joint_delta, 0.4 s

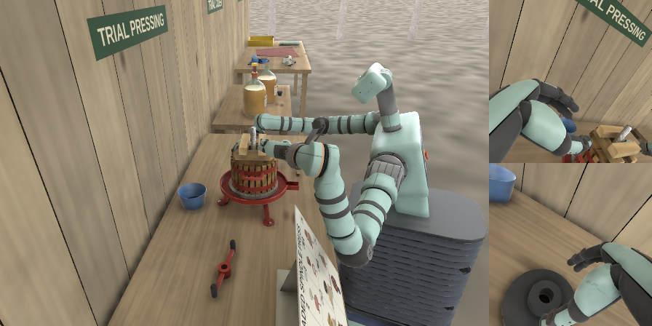R joints 87 31 -40 51 88 -69 35, 756 -65 68, -11 33 -94, 95 31 0, 73, tips 13 -3 104, 20 83 106, 5 83 105. L joints 22 75 69 100 143 -109 101, 416 453 431, 33 -89 -31, -94 -35 0, 34, tips 13 -15 105, 20 -62 105, 6 -63 105. Torso joints 98. Base. Camera 160 1216 816, 36 -80 -48, -91 -41 -2

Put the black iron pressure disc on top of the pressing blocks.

R482487466495487553490485t500509500i500495500m500492500 L500501501500500500500500t500500500i500500500m500500500 B500500500
